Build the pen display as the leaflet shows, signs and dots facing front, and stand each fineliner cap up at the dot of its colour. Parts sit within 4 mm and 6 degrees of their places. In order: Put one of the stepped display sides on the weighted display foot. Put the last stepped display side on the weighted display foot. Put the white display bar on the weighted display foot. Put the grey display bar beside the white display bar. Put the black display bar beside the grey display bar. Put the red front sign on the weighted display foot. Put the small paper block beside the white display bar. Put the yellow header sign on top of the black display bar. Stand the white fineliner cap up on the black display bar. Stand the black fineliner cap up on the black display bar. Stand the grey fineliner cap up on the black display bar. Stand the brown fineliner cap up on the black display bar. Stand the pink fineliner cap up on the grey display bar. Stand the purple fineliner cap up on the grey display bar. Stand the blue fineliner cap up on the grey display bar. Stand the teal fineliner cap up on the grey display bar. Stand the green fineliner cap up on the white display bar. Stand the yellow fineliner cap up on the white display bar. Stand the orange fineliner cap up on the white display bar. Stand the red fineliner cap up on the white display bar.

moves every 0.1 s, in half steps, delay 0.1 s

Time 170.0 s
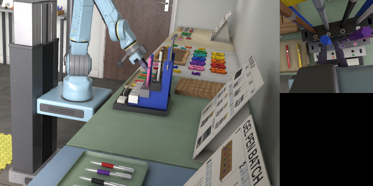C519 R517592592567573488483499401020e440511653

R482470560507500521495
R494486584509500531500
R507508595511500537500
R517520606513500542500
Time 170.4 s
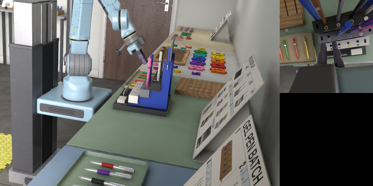C519 R514588603556582491483501401015e438511664

R519526616515502547500
R521528620514502549500
R521530620514502549500
R522532618512502548500
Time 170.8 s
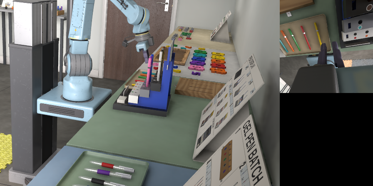C519 R517593628526597499481505402015e440511665

R522532618512502548500e561516403
R522534618513502546500e586526393
R522532613513502546500
R521534615511500546500
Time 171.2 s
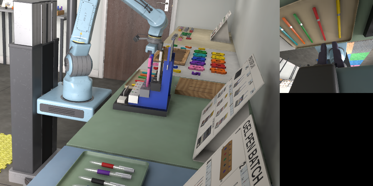C519 R522600656487599509476505403015e460516643

R522536613511500546500
R521536615510502547500
R524538614510502547500
R522540609510502543500e630588513
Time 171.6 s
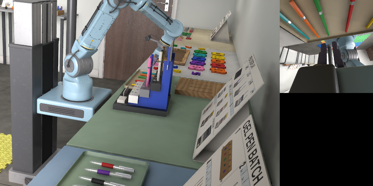C519 R527608681453587516473503404015e490531639

R520544599507502539500e615590521
R516540577506500532500
R508532546505500518500
R504520520504502506500
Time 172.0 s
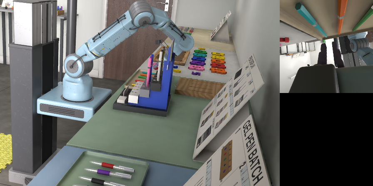C519 R531617701432571519472500404015e509547644

hold
R502502501500500500500
hold
hold
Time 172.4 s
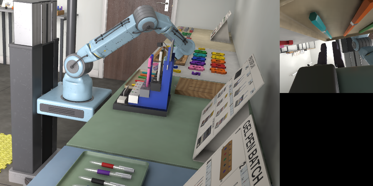C519 R531618702431569520472500404015e510548645

R499512497
R499524497502498501500
R501530498
R500528500500500500497
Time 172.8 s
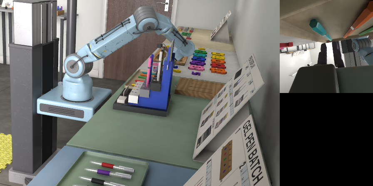C519 R531622702430569520473501404015e512550644

R499516497
hold
R499500497
R498500499500500500489
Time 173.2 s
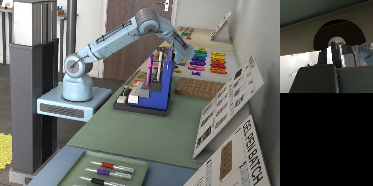C519 R531625701431569520472500404012e512551644

R500500500
hold
hold
R500498500
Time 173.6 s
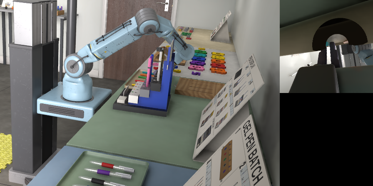C519 R531625701431569520472500404009e512551644

R500488500
R500476500
R500472500
R500474500
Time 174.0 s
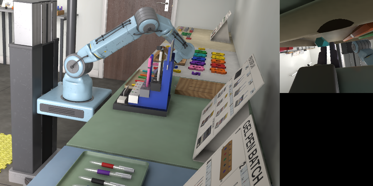C519 R531621701431569520472500404008e511548644

R500484500
hold
hold
hold
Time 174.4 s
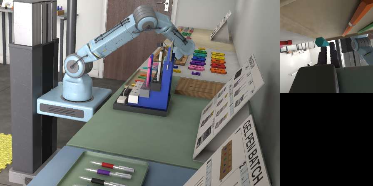C519 R531618701430569520472500404008e510548644

R499482493496500498500
R498462481491502496500
R493444454478504489500e451450496
R491438424469506482500
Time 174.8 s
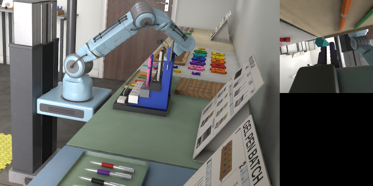C519 R530611696434573515471494405008e504541644

R487440404461508476500
R485448395455510473500
R485454390454512471500
R486458388456514467500
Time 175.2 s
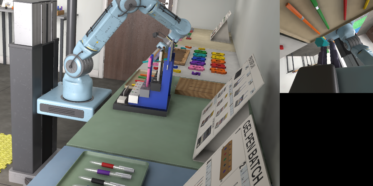C519 R527599674451587495459472413008e483525646

R487462386458516464500
R488466385459516462500e404458522
R487468382460518458500e407464526
R488468380462518455500
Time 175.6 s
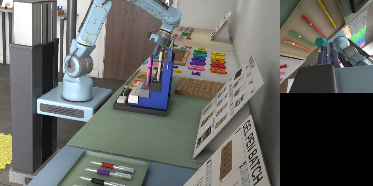C519 R525592652473593475442463427008e467517650

R487470382465516454500
R488474380466516452500
R488476380470518447500
R488480380473516446500
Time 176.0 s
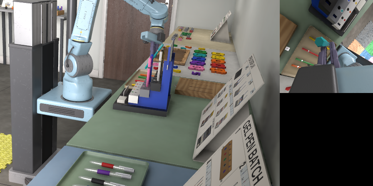C519 R522586622505587451419475447008e446511660

R490486388476514448500
R493494401482512451500
R495506433488506465500
R498514463494502481500
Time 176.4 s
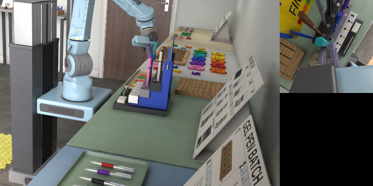C519 R521584602527575439410497456008e440511663

R501510485
R501504494499500497500
hold
R500500500
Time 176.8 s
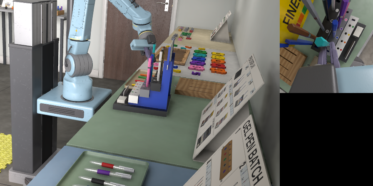C519 R521585600530573438410500457008e441511662

hold
R502504501
R502510501
R502512501
R500510500
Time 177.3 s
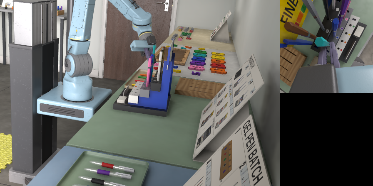C519 R521587600530573438410500456008e441511661

R500512500
R500512500
R500510500
R500508500
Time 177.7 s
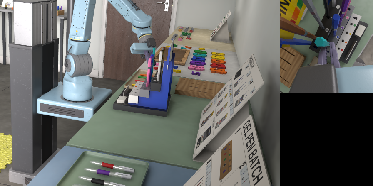C519 R521589600530573438410500456008e442511660

R500510500
R500512500
R500510500
R500510500
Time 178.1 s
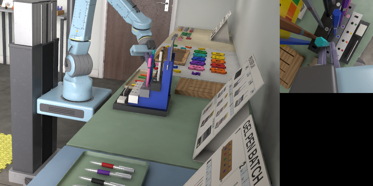C519 R521592600530573438410500456008e443511659

R500510500
R500510500
R500508500
R500504500500500500511
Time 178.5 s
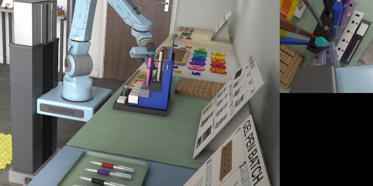C519 R521594600530573438410500456008e444511658

R500502500
hold
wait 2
R502498501
R504498502
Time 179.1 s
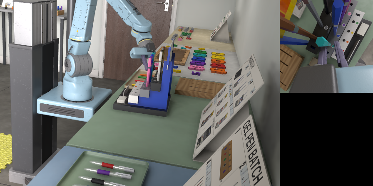C519 R521594600530573438410500457020e444511658

R504498502
hold
hold
hold
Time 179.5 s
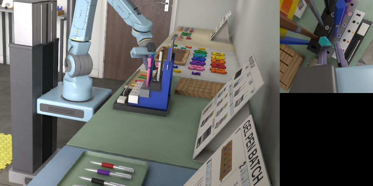C519 R522594600530573438410500456020e444511658

R497490510
R491478522501500503500
R490468544503498513500
R493468564507496526495
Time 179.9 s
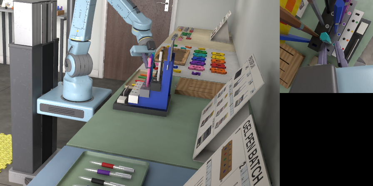C519 R520590603528574438410498457020e441511662

R499490580513490542500
R503512589520484554500
R508526589524484556500
R508532589526482555500
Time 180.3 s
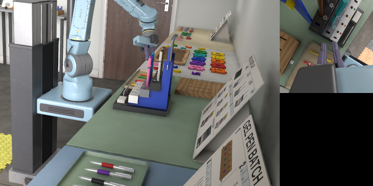C519 R520589621507585448419475447015e446511660

R509536587531480555500e574516445
R509536587534480553500e582524442
R509538587538482550500
R510538588539480548500
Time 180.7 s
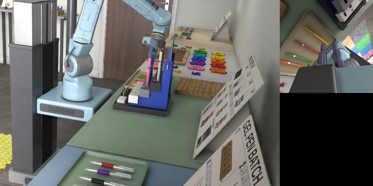C519 R522597640477592468441460430015e462516649

R511540586542480545500
R509542585546482543500
R509544587549482540500
R511546586549484537500e594566459
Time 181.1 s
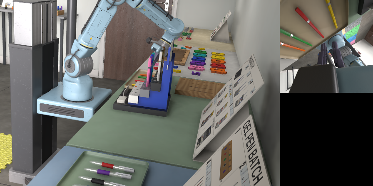C519 R524605659450586491465470411015e483526641

R511548581548486533500
R510552570547490527500
R506544547531494518500
R504532524518498509500
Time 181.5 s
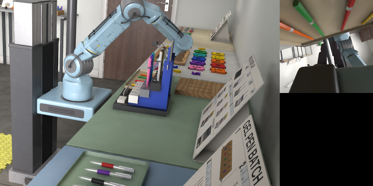C519 R525615675431572512478496402015e499540635

R499518511
R499508502502500501500
R500500500
hold
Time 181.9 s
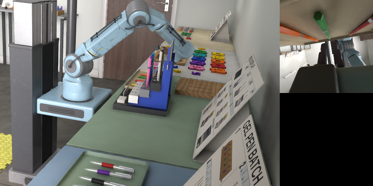C519 R526619678429569515479500402015e501542634

R500502500
R500512500
R500524500
R500528500
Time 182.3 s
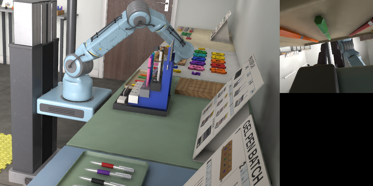C519 R526620677429569515479500402015e502543634

R500526500500500500497
R499516497
R500506496
R499500497501500498500
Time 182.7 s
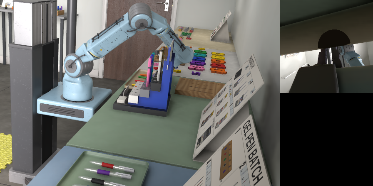C519 R526625677429569515479500402012e504545633

hold
hold
R500500500500500500489
hold
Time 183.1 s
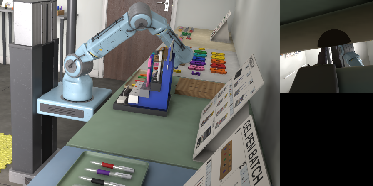C519 R525625677430569516479501402011e503545633

hold
hold
hold
hold
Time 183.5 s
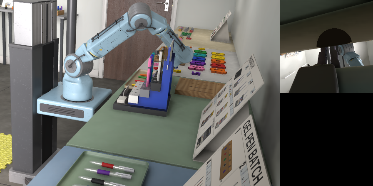C519 R525625677430569516479501402009e503545633

R500498500
R500488500
R501476498
R501472498e490492497
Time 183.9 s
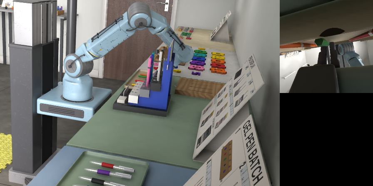C519 R526622677430570515479500402008e502543634

R500474500
R500484500
hold
hold
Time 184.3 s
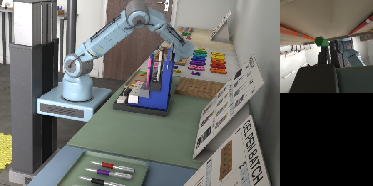C519 R526618677430569515479501402008e501542633

hold
R500480500
R498456495499500497500
R490428475498500490500
R482412455498500481500
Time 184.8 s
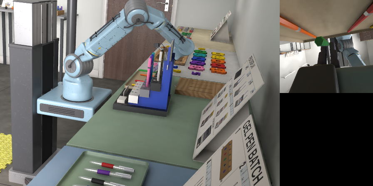C519 R525614676430570515479501402008e498540634

R473416433494500471500
R467432417493498465500
R464448406493498461500e370432525
R464460402492500458500e371442544
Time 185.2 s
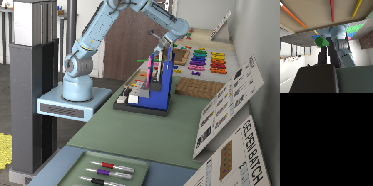C519 R519595660450585512480502402008e468520637

R465470400491500455500e381452566
R465478398491500455500
R466484392490500453500
R465488389489498450500
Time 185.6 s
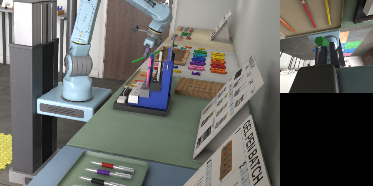C519 R512589637481598507481503402008e445512654

R466492387489498450500
R468496384489500450500
R470500385489502450500
R473502387489500450500
